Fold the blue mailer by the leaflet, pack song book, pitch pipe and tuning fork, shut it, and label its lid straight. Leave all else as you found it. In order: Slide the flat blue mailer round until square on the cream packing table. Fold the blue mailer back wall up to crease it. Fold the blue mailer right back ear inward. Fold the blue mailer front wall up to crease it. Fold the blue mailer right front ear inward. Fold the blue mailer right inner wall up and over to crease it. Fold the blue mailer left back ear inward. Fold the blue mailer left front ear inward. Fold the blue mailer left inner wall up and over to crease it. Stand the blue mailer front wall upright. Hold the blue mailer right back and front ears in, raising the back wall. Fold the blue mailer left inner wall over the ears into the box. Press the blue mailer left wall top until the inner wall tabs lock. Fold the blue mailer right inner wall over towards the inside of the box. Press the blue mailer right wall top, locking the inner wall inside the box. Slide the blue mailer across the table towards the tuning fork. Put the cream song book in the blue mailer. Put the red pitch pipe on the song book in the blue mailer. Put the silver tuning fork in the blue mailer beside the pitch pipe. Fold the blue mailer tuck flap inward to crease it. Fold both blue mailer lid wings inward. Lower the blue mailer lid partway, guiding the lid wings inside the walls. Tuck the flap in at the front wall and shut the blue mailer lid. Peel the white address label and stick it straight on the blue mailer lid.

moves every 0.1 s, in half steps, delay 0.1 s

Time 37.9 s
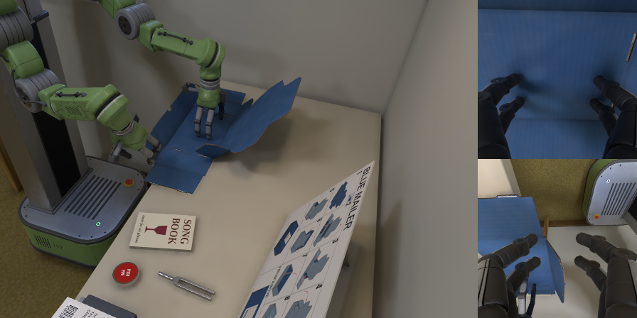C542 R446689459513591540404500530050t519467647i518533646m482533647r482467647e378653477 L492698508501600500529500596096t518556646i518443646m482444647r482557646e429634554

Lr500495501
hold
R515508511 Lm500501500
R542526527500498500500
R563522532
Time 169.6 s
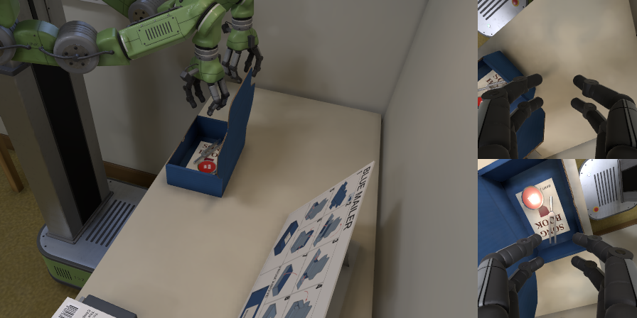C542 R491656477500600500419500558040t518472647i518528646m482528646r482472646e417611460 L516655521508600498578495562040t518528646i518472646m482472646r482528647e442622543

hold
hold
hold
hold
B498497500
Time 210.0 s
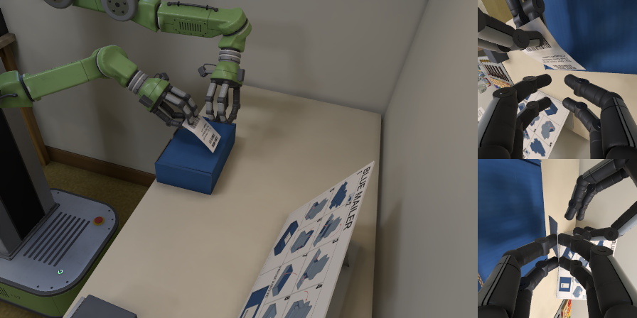C542 R481661464584550477548413487000t518495645i518507646m482507646r482496646e359633444 L502659466491576436548560564016t519516647i518484646m482484647r482516647e431602518

hold
hold
R498518499
R496538499
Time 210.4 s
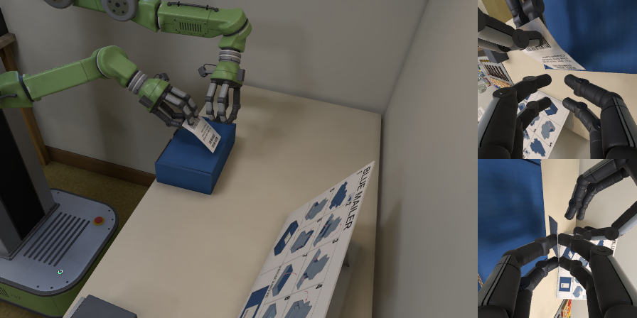C542 R481661464584550477548413487000t518495645i518507646m482507646r482496646e359633444 L502659466491576436548560564016t519516647i518484646m482484647r482516647e431602518

R492542500500500502500
R486534503503500503500
R483528504503500505500
R480530503502500510500
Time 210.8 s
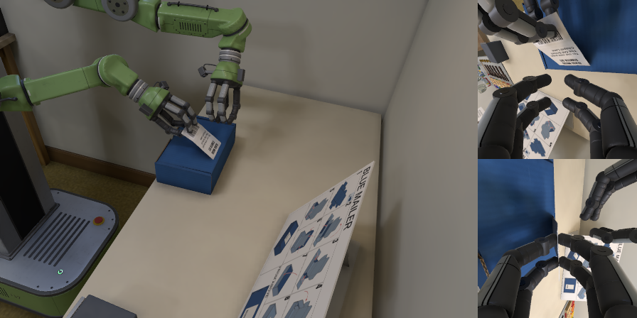C542 R480669464583551477549414487000t518495645i518507646m482507646r482496646e358634444 L502659466491576436548560564016t519516647i518484646m482484647r482516647e431602518

R482528502503500514500
R484526504504500516500
R490516502
R494504499501500504500
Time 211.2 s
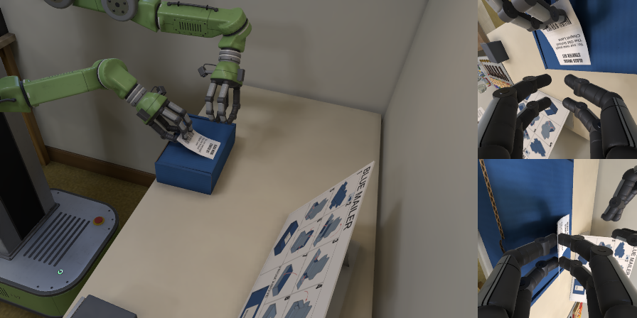C542 R476675465578559479556419485000t518495645i518507646m482507646r482496646e358634444 L502659466491576436548560564016t519516647i518484646m482484647r482516647e431602518

hold
hold
R498498500 L488524478
L481550457
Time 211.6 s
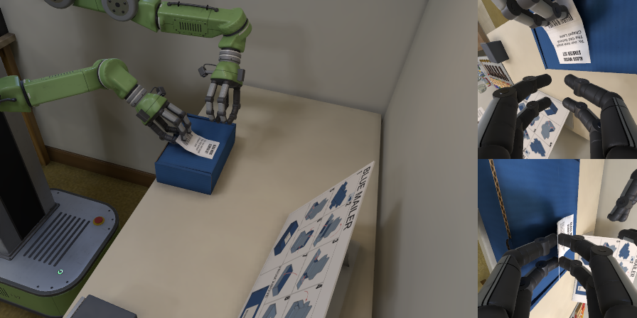C542 R475676465577560479558420484000t518495645i518507646m482507646r482496646e358634444 L502659466491576436548560564016t519516647i518484646m482484647r482516647e431602518

L478562452
L484556461
R498498500 L488550476500498500500
L494540491
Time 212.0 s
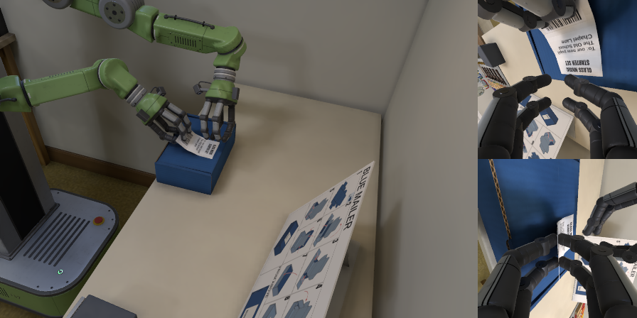C542 R476676465577560479558420484000t518495645i518507646m482507646r482496646e358634444 L498671457490576436548560564016t519516647i518484646m482484647r482516647e430607514

L498530499
L498522500
L496512501
hold
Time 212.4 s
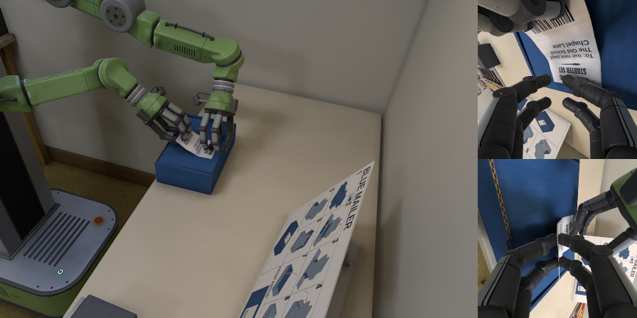C542 R476676466577560479558420484000t518495645i518507646m482507646r482496646e358634444 L498677456491576436547560564012t519513645i518484646m482484647r482516647e431608513

Lt500506503
hold
Rt500506497i500488494m500487494r500510495 Lt500508503
R500498500t500502499i500496498m500496498r500504498
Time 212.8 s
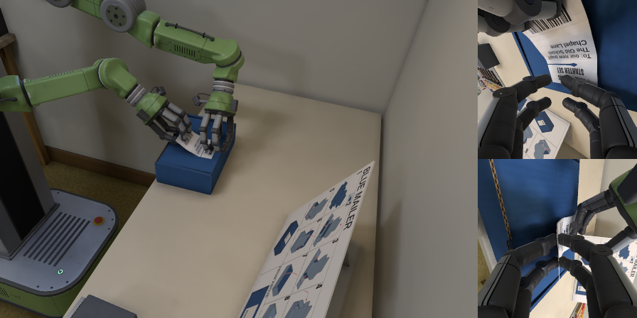C542 R476676466577560479558420484000t518495645i518507646m482507646r482496646e358634444 L498677456491576436547560565011t519512645i518484646m482484647r482516647e432608513

R500496500t500499500i500501500m500501500r500499500 Lt500509504
R501494498t500499500i500501500r500499500 Lt500510504
R501494498t500498500i500502500m500502500r500498500 Lt500511504
R501496498t500497500i500502500m500503500r500498500
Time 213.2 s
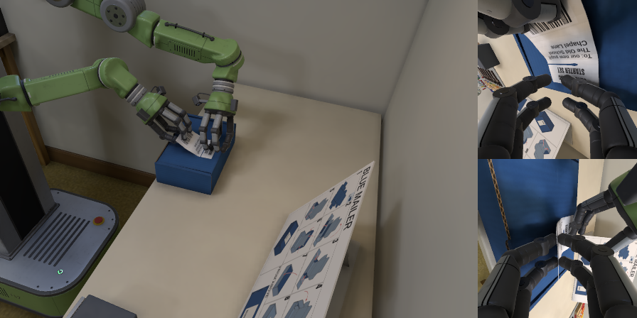C542 R476675466577560479558420484000t518494646i518508646m482509646r482495646e359634444 L498677456491576436547560565012t518512646i518484646m482484647r482516647e432608513

R501496498t500493500i500506500m500506500r500492500 Lt500512504
R501496498t500486500i500511500m500511500r500484500 Lt500513504
R501494498t500479500i500515500m500515500r500477499
R502496500t500474499i500518500m500518500r500473498 Lt500514504
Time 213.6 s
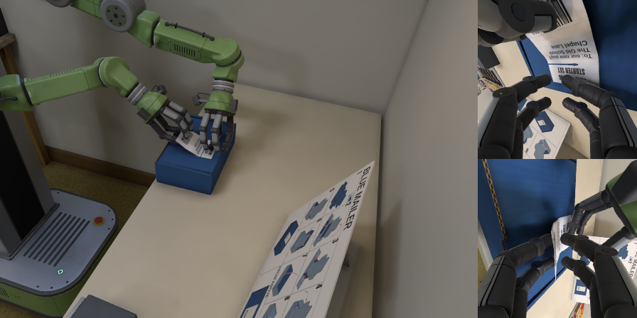C542 R476674465577560479558420484012t518486646i518514646m482515646r482487646e359634444 L498677456491576436547560565012t518513646i518484646m482484647r482516647e432608513

R502494500t500473498i500519500m500519500r500471497 Lt499515504
Rt500479498i500513500m500512500r500477497
R494494499t500486499r500484498 Lt499516504
R492500500t500493501i500497500m500498500r500494500 L494508499500500498500t499517504
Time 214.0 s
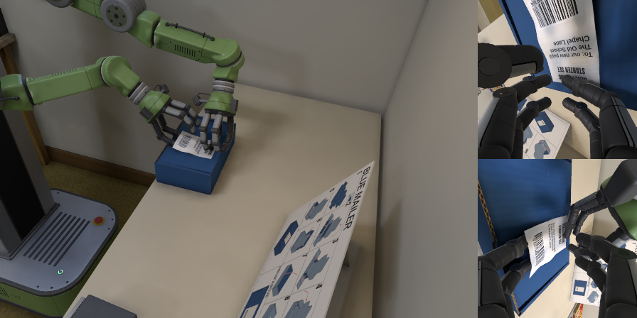C542 R478673465578559479557419484060t518458644i518534646m482535646r482458645e360633444 L498677456490576436547560565012t518513645i518484646m482484647r482516647e432608513

R494500499t500509502i500486498m500486498r500513501
Rt500521499i500472493m500473493r500530497 Lt500518505
R500498498t500531494i500464486m500463486r500542489
Rt500518496i500479492m500479492r500526493 Lt500518505
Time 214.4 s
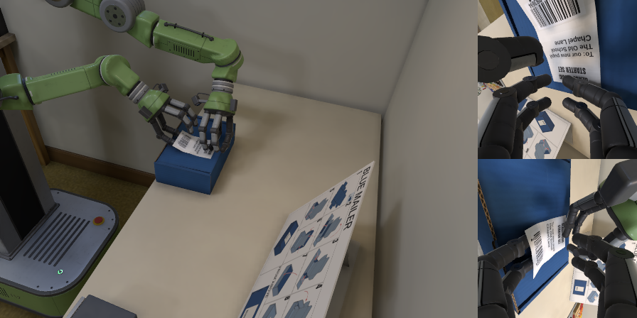C542 R477673465577560479557420484041t518465646i518522644m482523644r482467645e360633444 L498677456491576436547560564014t518514645i518484646m482484647r482516647e431609513

R504496499t500510499i500491499m500491499r500512498
Rt500501502i500502505m500502505r500499503
Rt500496504i500508507m500507507r500492505 Lt500519505
Rt500496503m500504504
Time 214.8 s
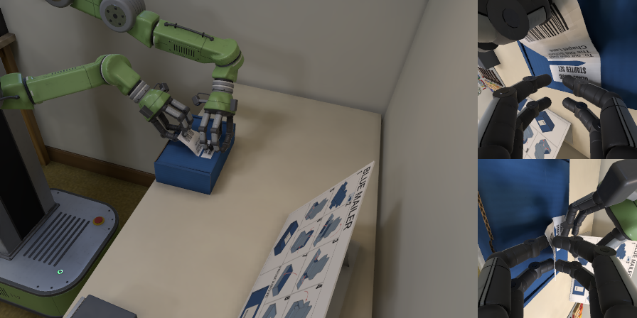C542 R478672465577560479558420484001t518485642i518502639m482504639r482489641e360633444 L498677456491576436547560565014t518514645i518484646m482484647r482516647e431608513

Rt500498502i500505504m500505504r500494504 L496510501
Rm500502502r500498502
Rm500502501
R501500498t500501500m500501501r500501500 L496510501t501518505
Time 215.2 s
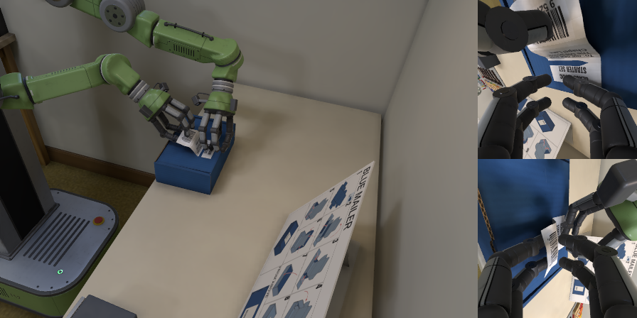C542 R478672465577560479558420484012t518482646i518509645m482510645r482482646e360633444 L498677456491576436547560564014t518514646i518484646m482484647r482516647e432608513

R501502498i500501501
Rm500501501
hold
Rt500499500r500499500
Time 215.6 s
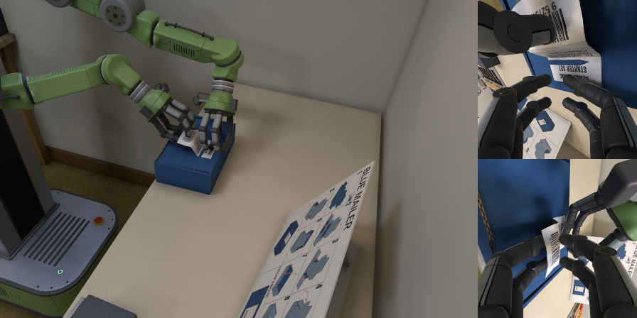C542 R478672465577560479558420484012t518482646i518510646m482511646r482483646e361633444 L498677456491576436547560564014t519514646i518484646m482484647r482516647e432608513

Rr500499501
R502498500 Lt500518504
R504496499t500501500r500501500 Lt499518504
R504494499t500499500i500501500m500501500r500500499
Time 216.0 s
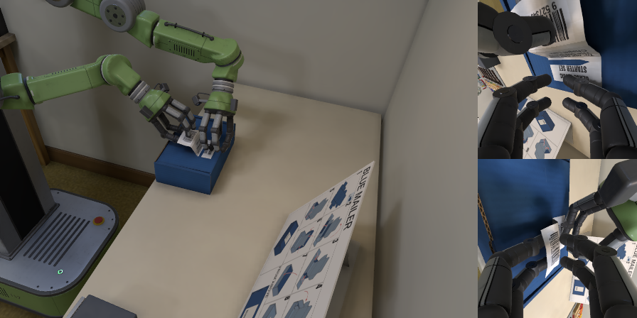C542 R478672465577560479558420484013t518482646i518511646m482511646r482483646e361633444 L498677456491576436547560564014t519515646i518484646m482484647r482516647e432608513

R504494499i500502500m500502500r500499499
Rt500497500i500503500m500503500r500497500
R502498500t500497500i500504500m500504500r500496500 Lt500517505
Rt500491500i500512500m500512500r500490500
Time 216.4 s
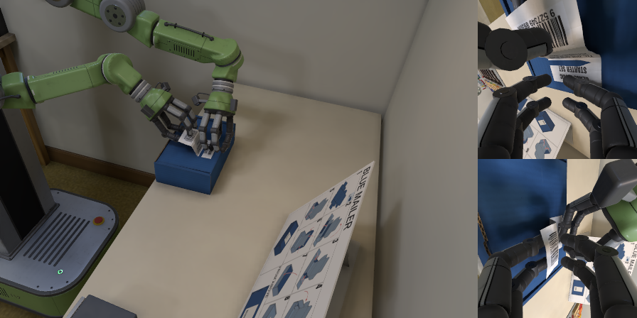C542 R479671465577560479558420484016t518480646i518512646m482513646r482482646e361633445 L498677456491576436547560565014t518515645i518484646m482484647r482516647e432608513

Rt500483500i500518500m500518500r500483500
Rt500477500i500521500m500521500r500476500
Rt500491501i500506501m500505501r500489501
R501496498t500493500i500505500m500504500r500491500
